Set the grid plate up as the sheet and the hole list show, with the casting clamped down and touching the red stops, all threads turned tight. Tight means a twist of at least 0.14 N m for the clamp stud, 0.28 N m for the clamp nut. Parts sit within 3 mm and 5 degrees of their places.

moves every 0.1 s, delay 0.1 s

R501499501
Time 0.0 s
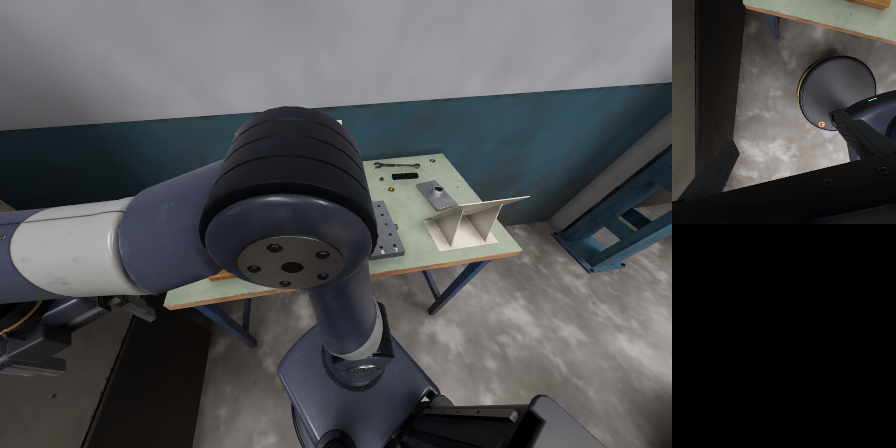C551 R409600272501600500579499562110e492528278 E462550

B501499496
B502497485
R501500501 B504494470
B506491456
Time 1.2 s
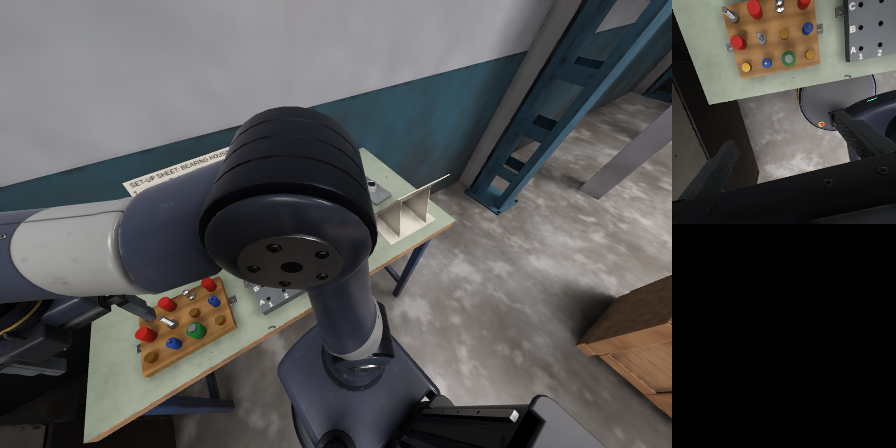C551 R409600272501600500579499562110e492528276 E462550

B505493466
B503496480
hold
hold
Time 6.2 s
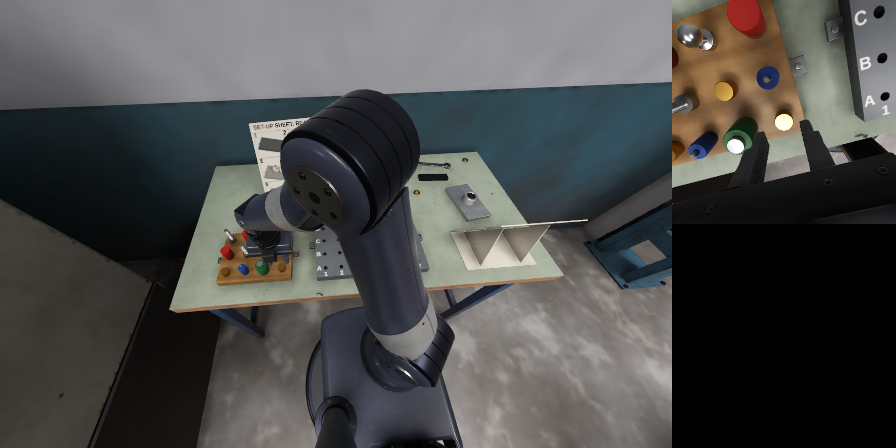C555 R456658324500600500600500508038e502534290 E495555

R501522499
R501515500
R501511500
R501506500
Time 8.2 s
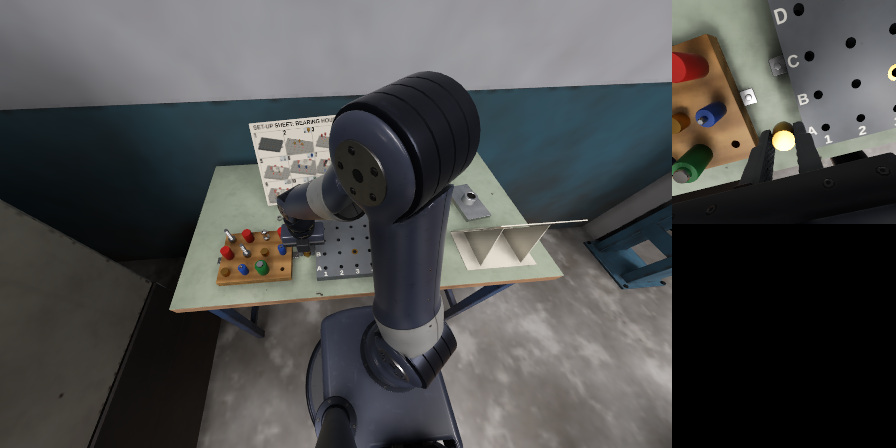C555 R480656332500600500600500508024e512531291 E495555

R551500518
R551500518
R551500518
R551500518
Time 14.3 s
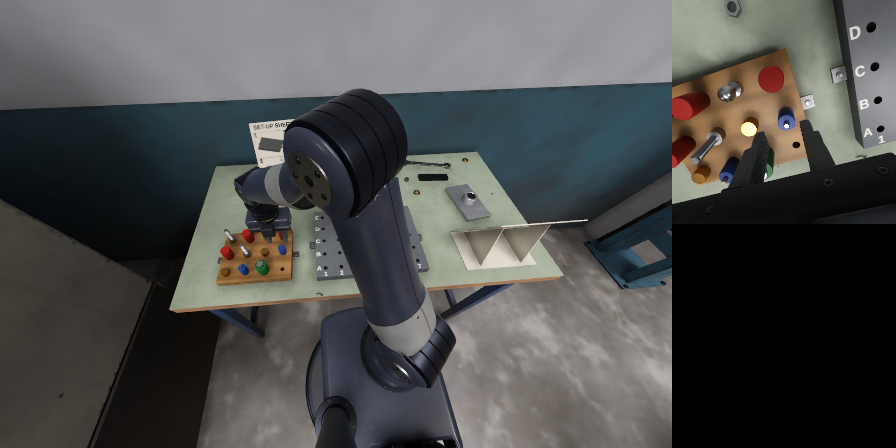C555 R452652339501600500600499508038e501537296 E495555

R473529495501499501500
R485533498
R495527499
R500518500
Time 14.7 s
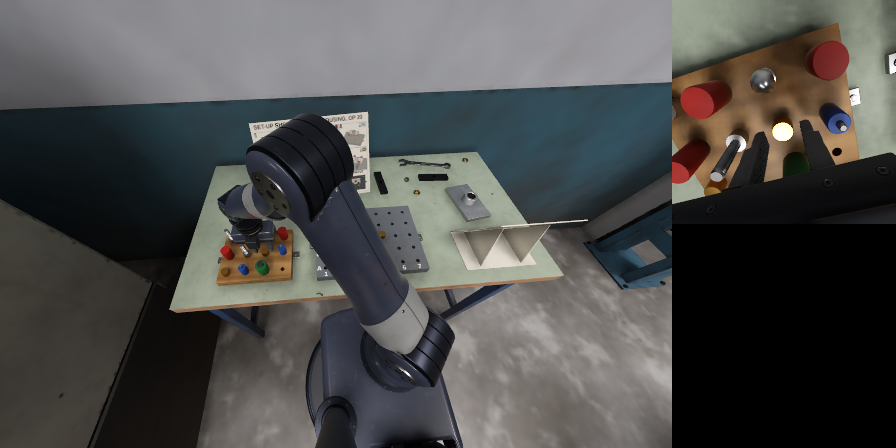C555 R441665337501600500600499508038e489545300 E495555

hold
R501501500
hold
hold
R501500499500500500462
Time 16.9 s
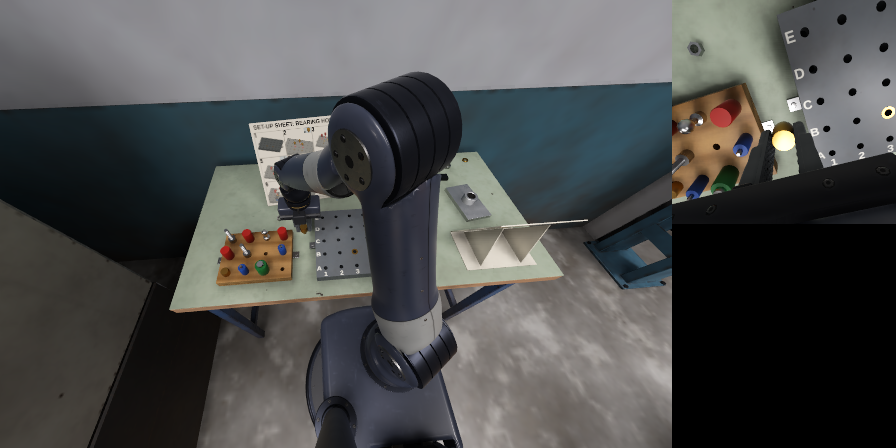C555 R477649349500600500600500508024e512533297 E495555

R553505516
R553504516
R553505517
R553505517500500499500
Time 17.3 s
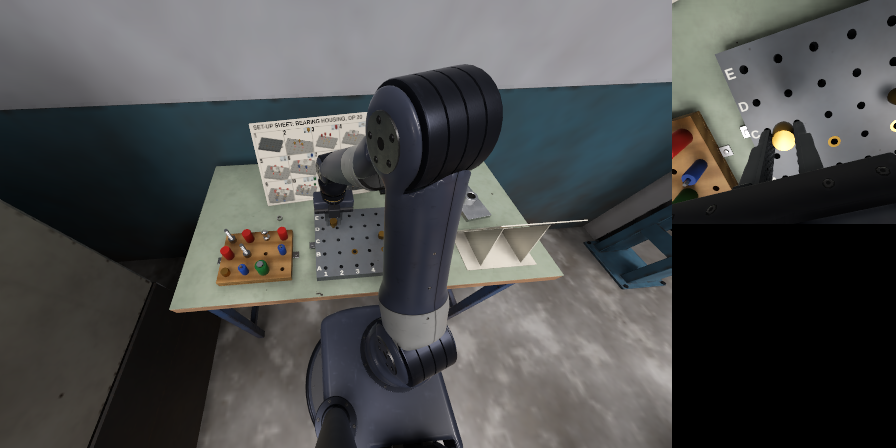C555 R500651356500600500600500508024e520533300 E495555

R552507517
R548512516
R538517512
R523519507
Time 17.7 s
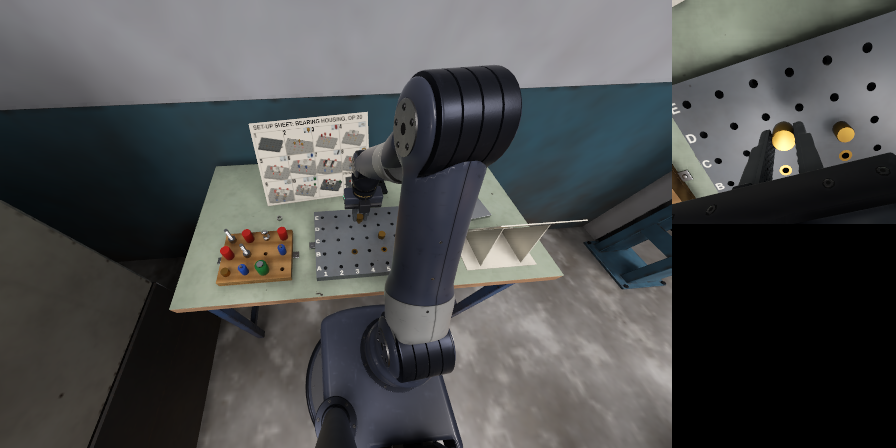C555 R521656363500600500600500508024e528534305 E495555

R509516503
hold
hold
R500499499
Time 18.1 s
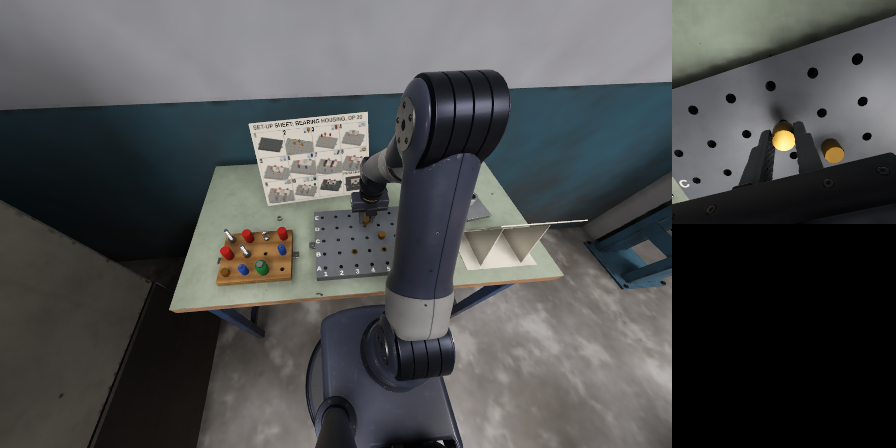C556 R525661365500600500600500508024e530537311 E495555

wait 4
R500500499
hold
hold
hold
R501500499
R501501499
R500503499
R500504499
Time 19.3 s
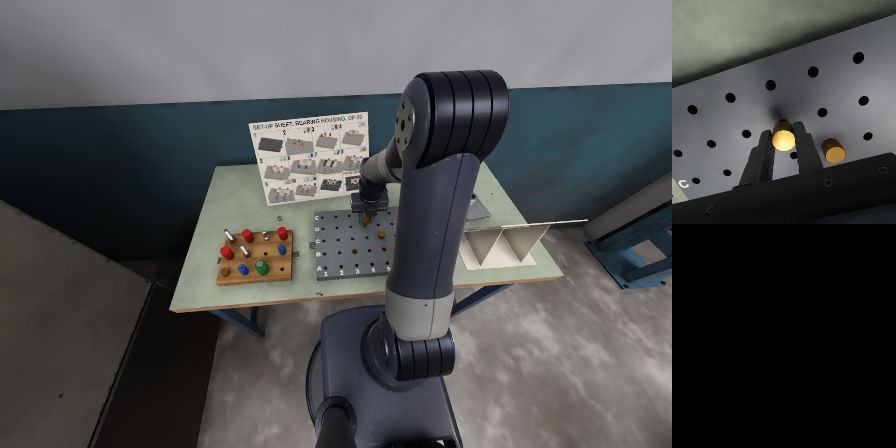C555 R525662364500600500600500508024e530537311 E495555

R500504499
R501504500
R501504499
R501504499
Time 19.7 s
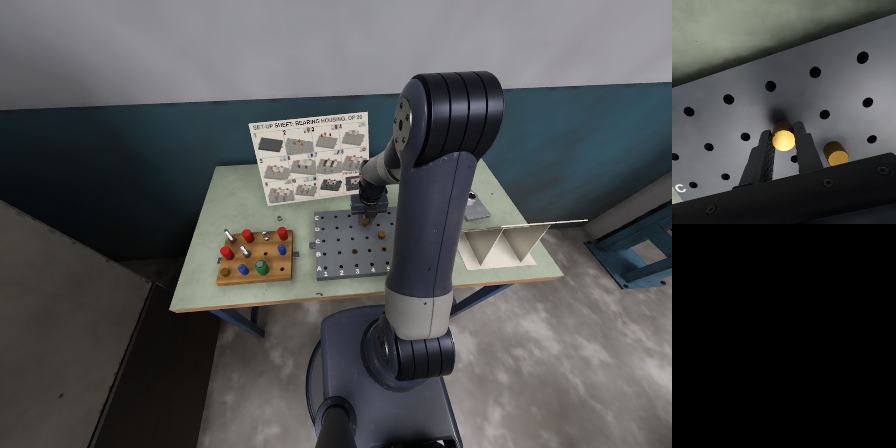C555 R525664364500600500600500508024e530538313 E495555

R500504499
R500504499
R500504499
R501504499
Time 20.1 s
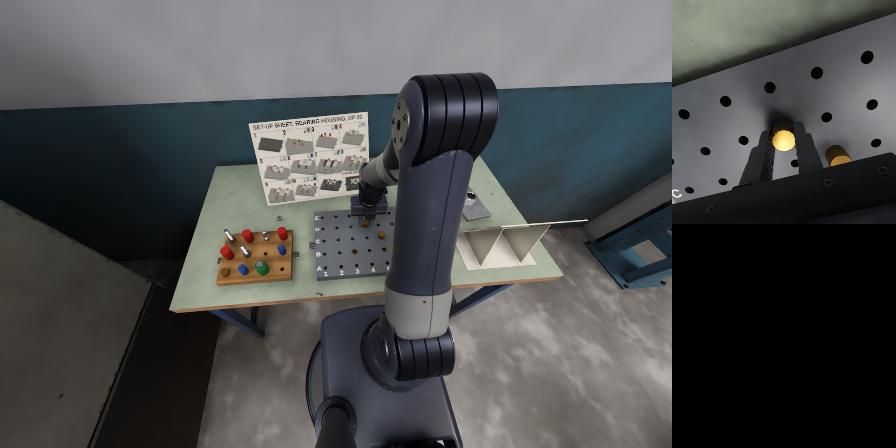C556 R525666364500600500600500508024e529539314 E495555

R501503499
hold
R501501499499501500500
hold
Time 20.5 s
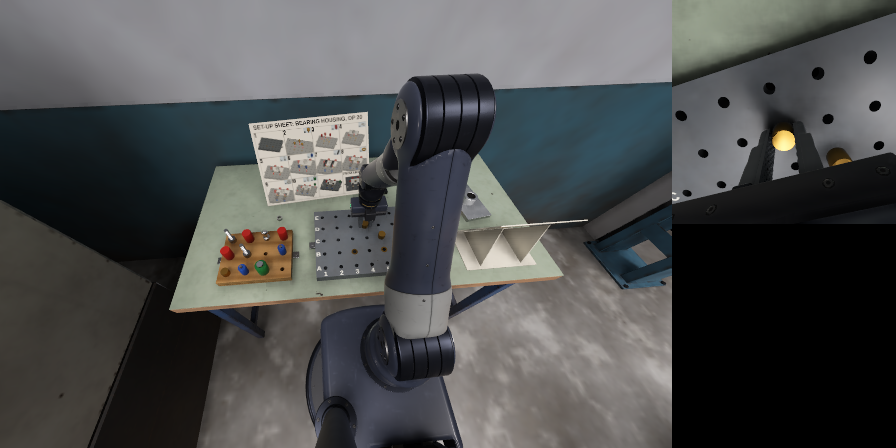C555 R525667364500600500600500508024e529539315 E495555

R501501499500500500500
hold
R501499500
hold
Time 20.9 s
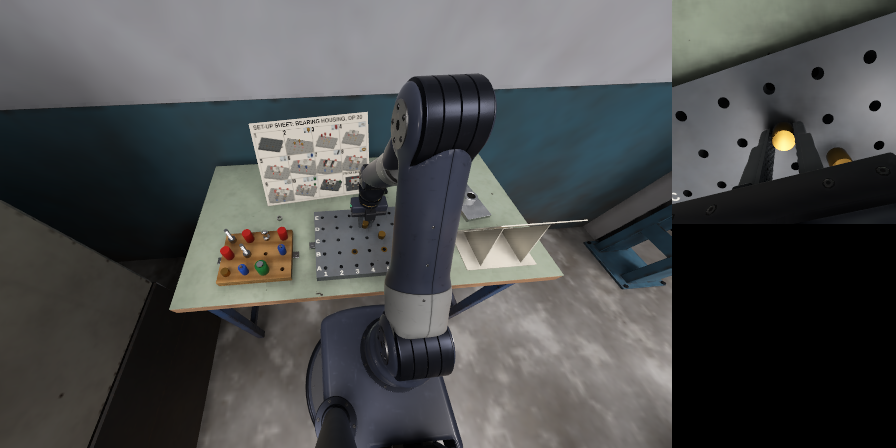C555 R525667364500600500600500508024e530539315 E495555

hold
R500499499
R500499499500500500514
hold
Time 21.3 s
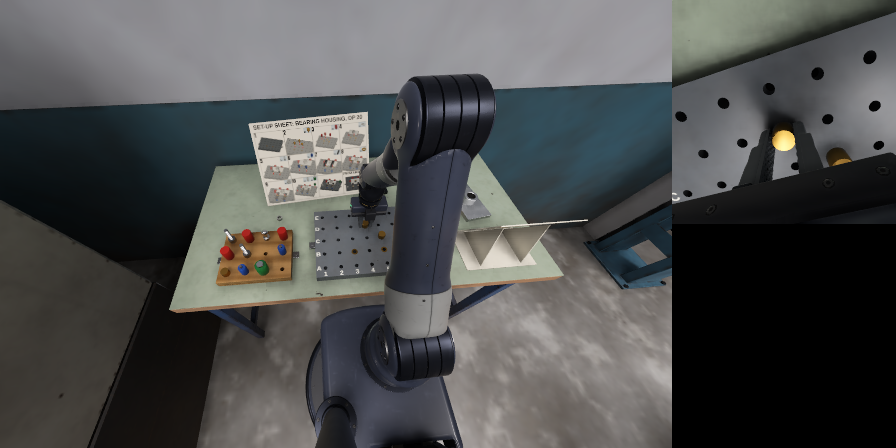C556 R525667364500600500600500508024e530539315 E495555

hold
hold
hold
R501493499
R500482499
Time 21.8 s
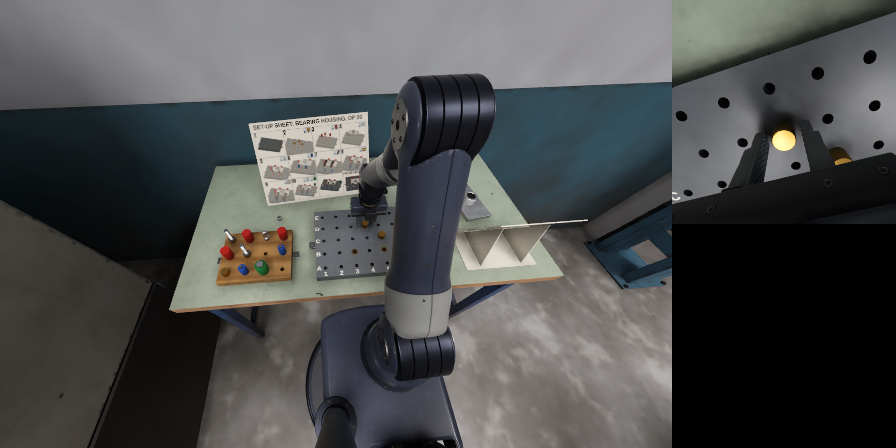C555 R525667364500600499600500508038e529539315 E495555

R492476496
R479477491
R467482485
R458490482
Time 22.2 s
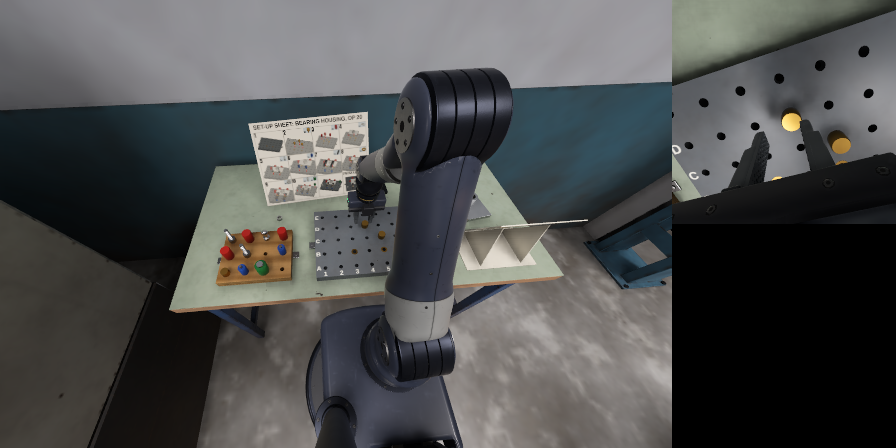C555 R520658363500600500600500508038e528535308 E495555

R454495481
R452497481
R454498481
R453498481
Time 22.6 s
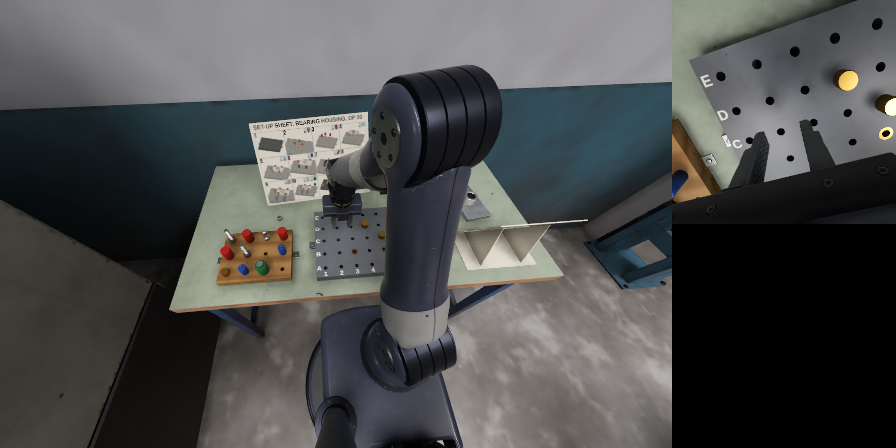C555 R501655355501600500600499508038e521533302 E495555

R453497481
R452497480
R453497480
R453497481
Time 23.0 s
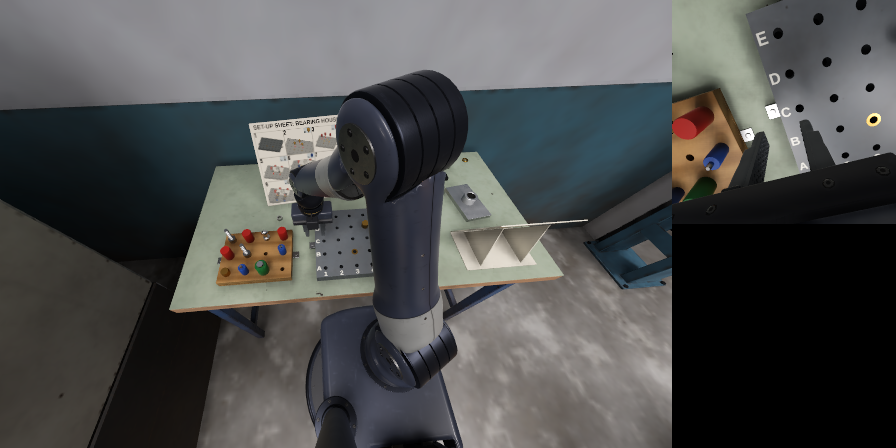C555 R480654347501600500600499508038e512534298 E495555

R452497481
R453498481
R453498481
R453497480
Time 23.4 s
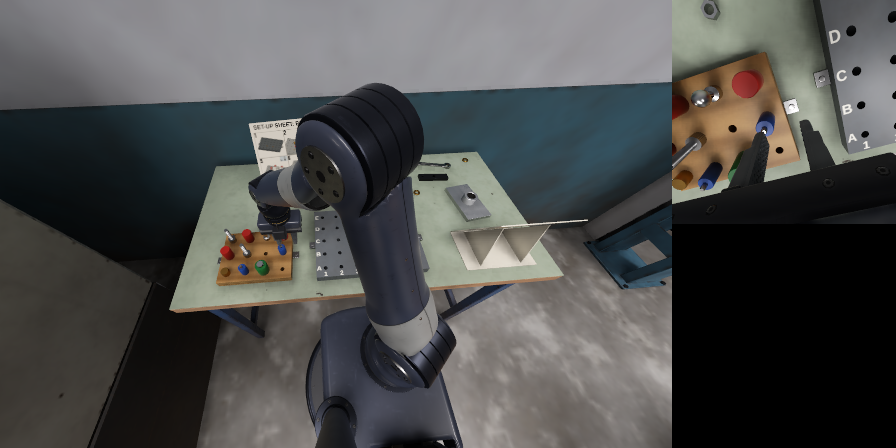C555 R459653338501600500600499508038e503536296 E495555

R453497480
R453497481
R454497481
R455498481
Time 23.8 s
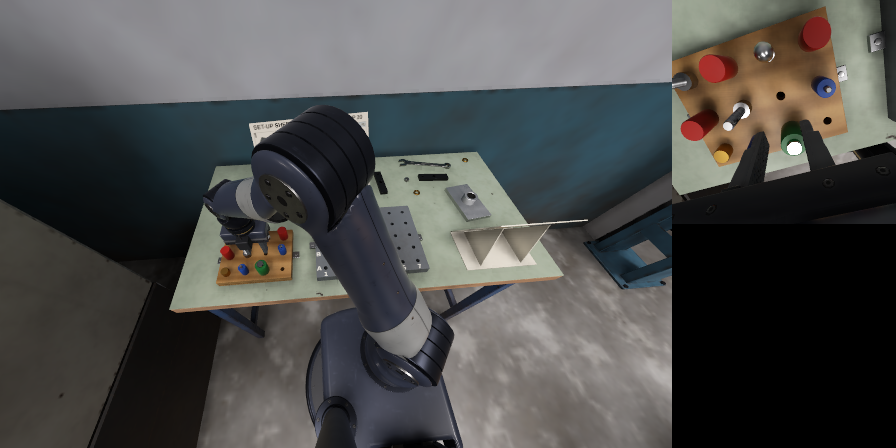C555 R438652330501600500600499508038e492540294 E495555

R455504481
R457512483
R469521488
R484530493
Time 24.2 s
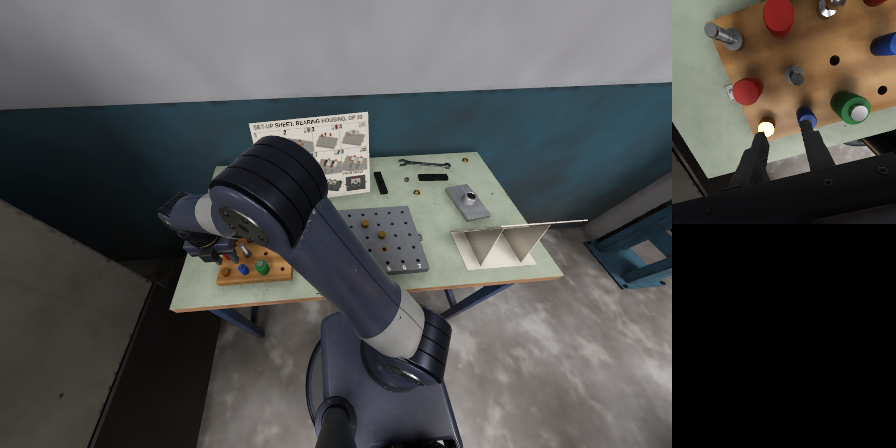C555 R418654322501600500600499508038e481547292 E495555

R495530497
R499523499
R501515500
hold
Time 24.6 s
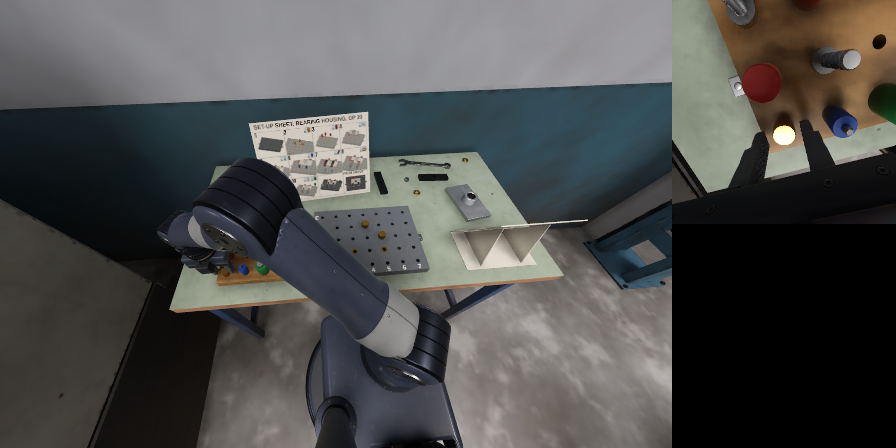C555 R413667320501600500600499508038e473554293 E495555

R501500500
hold
R501499500500500500462
hold
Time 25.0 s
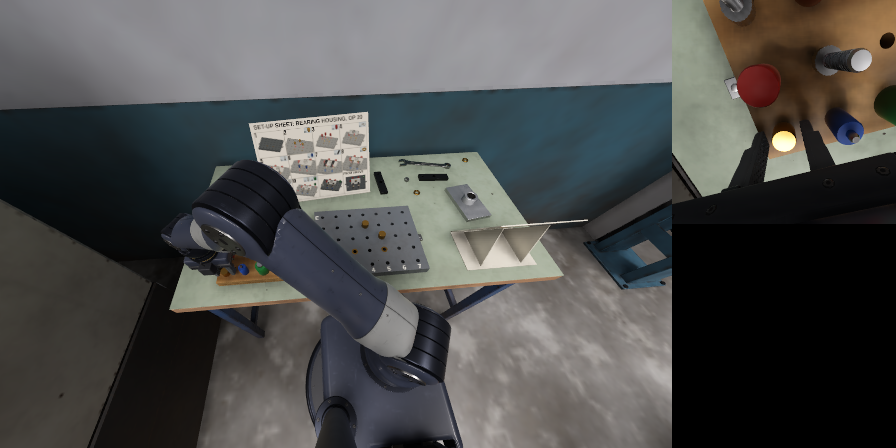C555 R413668320501600500600499508037e473555294 E495555

hold
hold
hold
R501491499
R501478499
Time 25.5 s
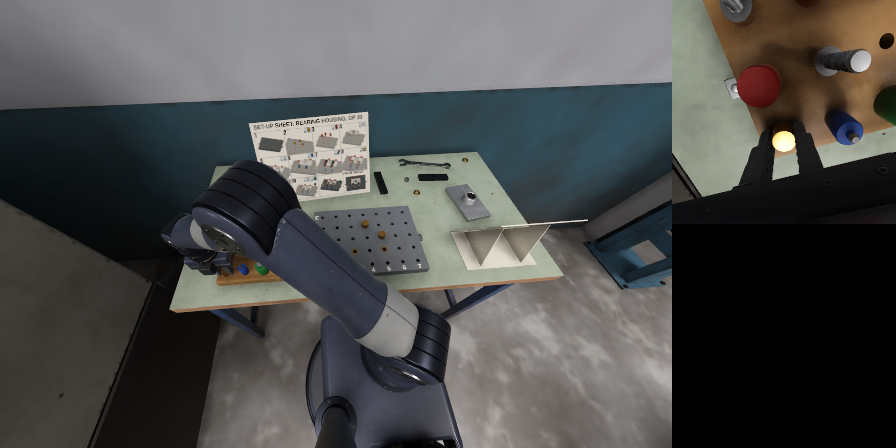C555 R413668320501600500600499508024e473555294 E495555

R506466501
R515460504
R527463508
R538475511
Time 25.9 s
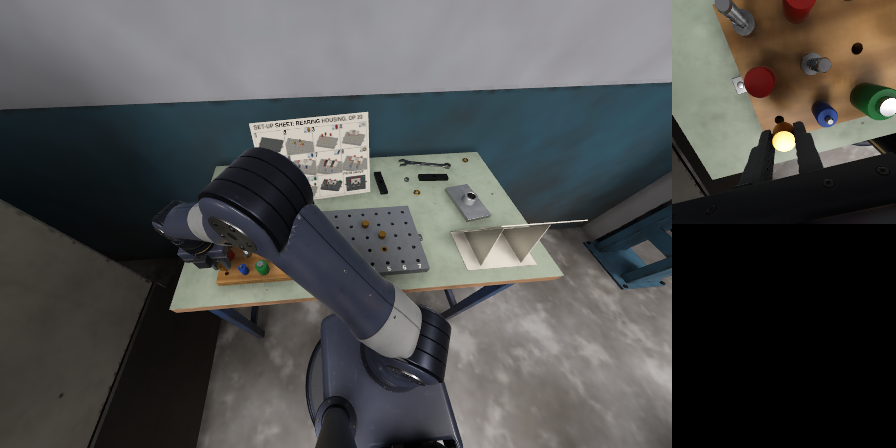C555 R416655321500600500600500508024e480548292 E495555

R545487514
R550495515
R550500515
R549503515
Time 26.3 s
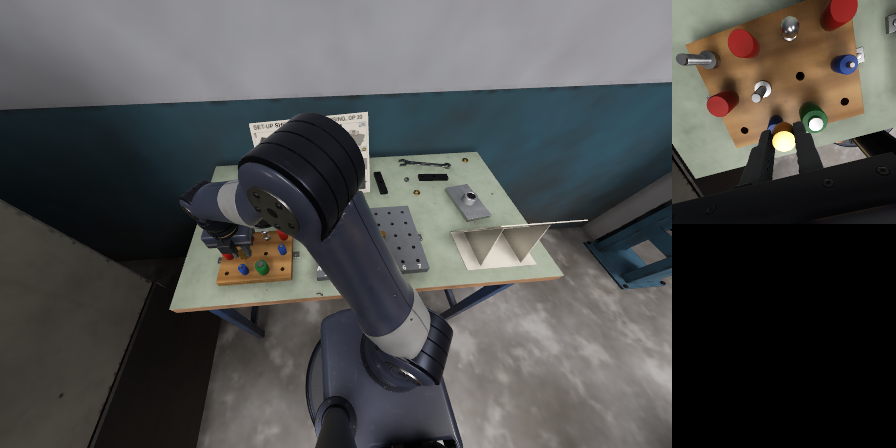C555 R435648327500600500600500508024e493539291 E495555

R549505515
R550505515
R550505515
R550505515
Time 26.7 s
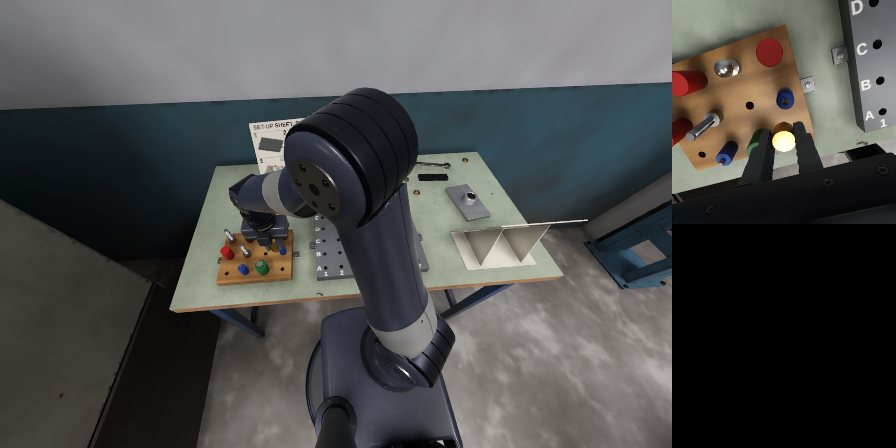C555 R456650333500600499600500508024e504535293 E495555

R549505515
R549505515
R550504515
R550504514
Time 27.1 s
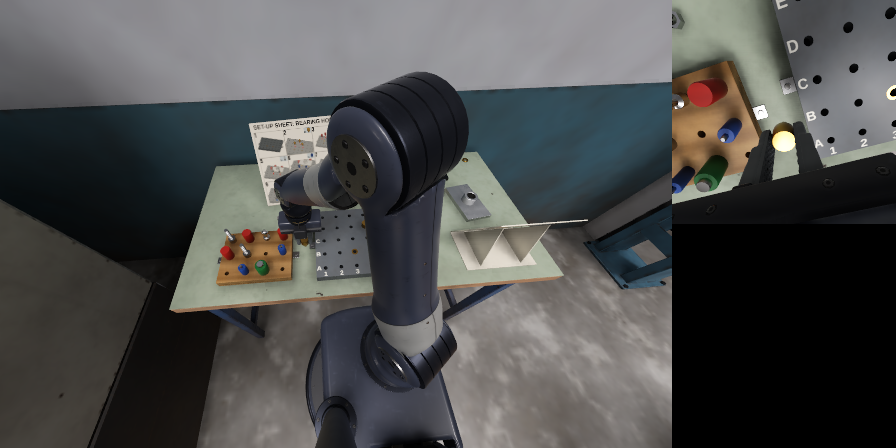C555 R478653340500600499600500508024e513532294 E495555

R550505515
R549505515
R548506515
R543508513
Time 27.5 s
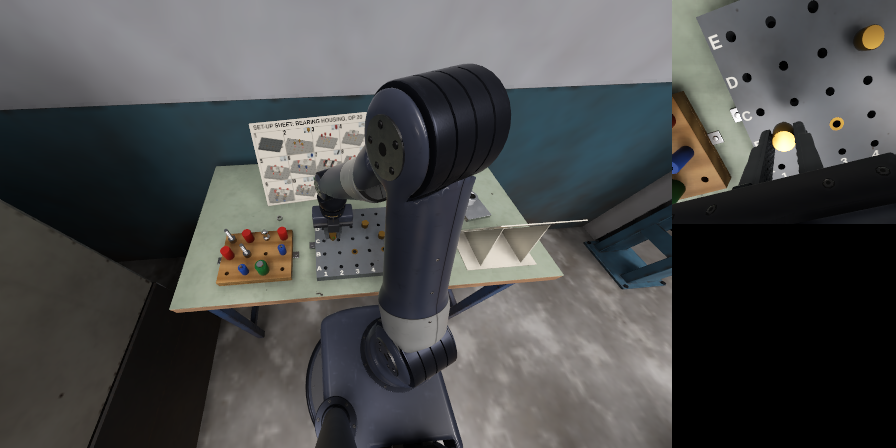C555 R499655347500600499600500508024e521531297 E495555

R532511509
R518514506
R507511503
hold
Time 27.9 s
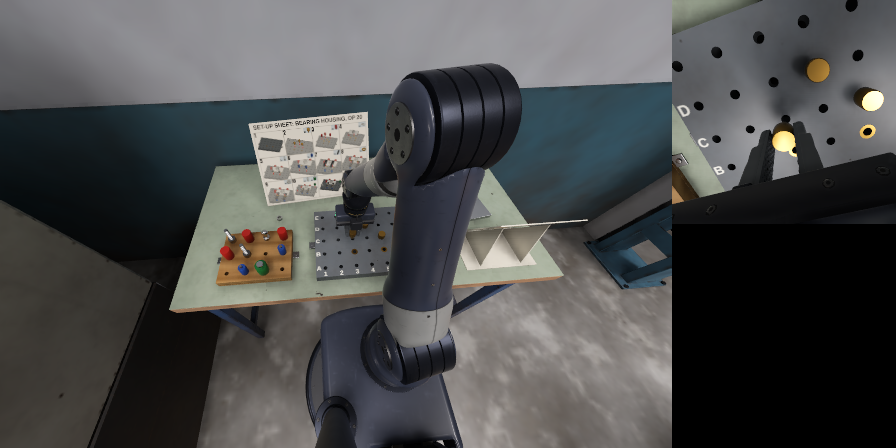C555 R513660351500600499600500508024e525533302 E495555

R500500499
hold
hold
R501500500
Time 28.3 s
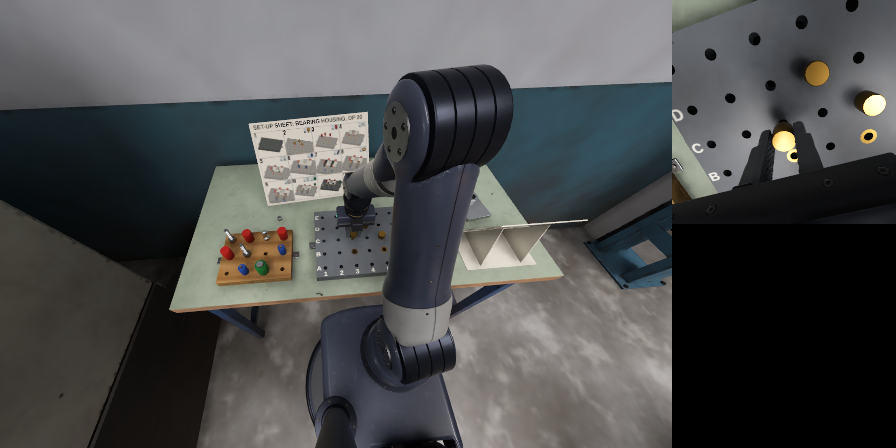C555 R513662351500600499600500508024e525534304 E495555

R500501500
R500502500
R500503500
R501504500
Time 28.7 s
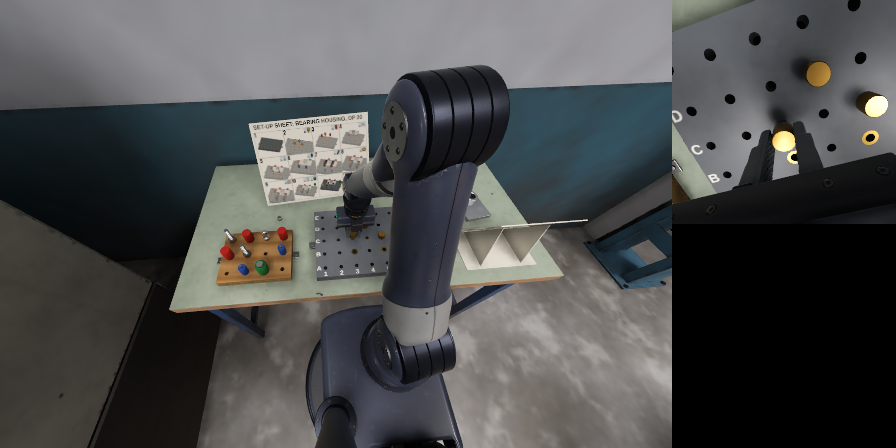C555 R513663351500600499600500508024e525534304 E495555

R501504499
R501504499
R500504499
R500504500
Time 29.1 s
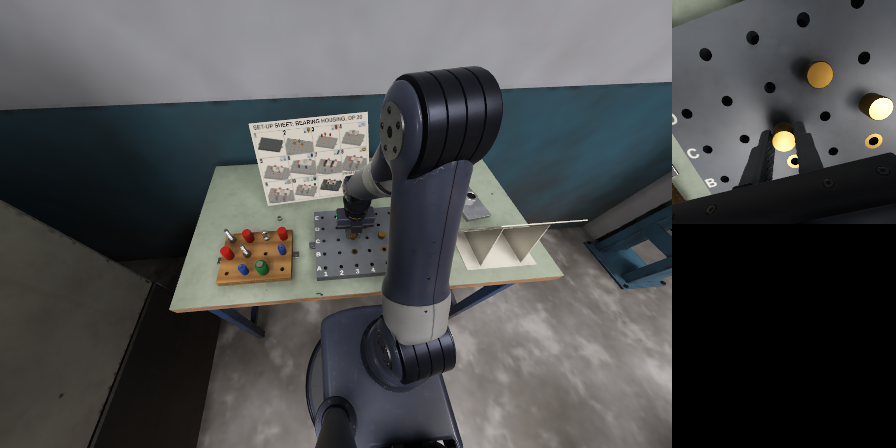C555 R513665351500600499600500508024e524535306 E495555

R501504500
R501504500
R500504499
R500503499
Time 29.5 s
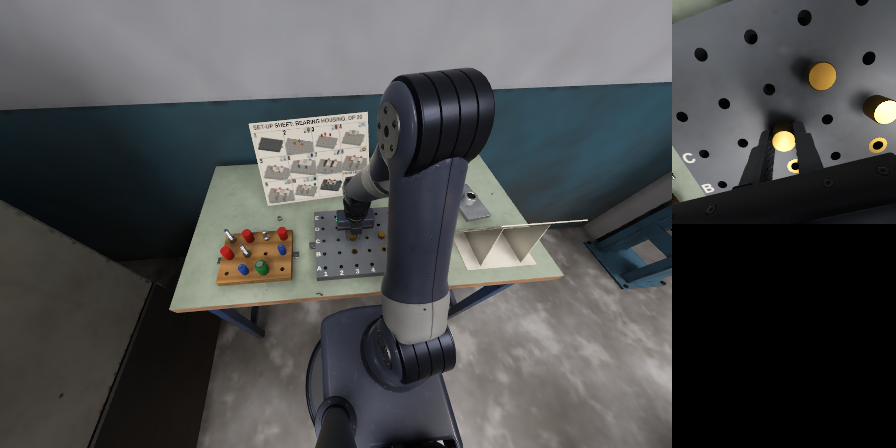C555 R513667351500600499600500508024e524536308 E495555

hold
hold
R500499500
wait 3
R501500500500500500519
hold
hold
